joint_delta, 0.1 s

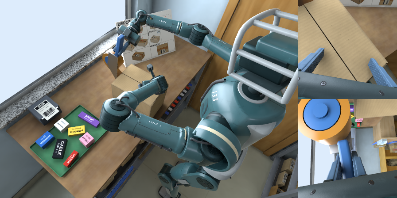R joints 86 14 -78 39 -44 71 95, 639 -2 338, 1 87 -50, -98 -9 -17, 22. L joints 101 24 -114 119 -128 50 72, 434 -23 211, 45 -40 -80, -66 -75 0, 104. Torso joints 449. Base. Camera 103 549 1038, 28 -49 -82, -80 -60 9

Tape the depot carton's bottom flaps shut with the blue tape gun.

R496527498556497478519478 L496499496496500502500501 B500500500
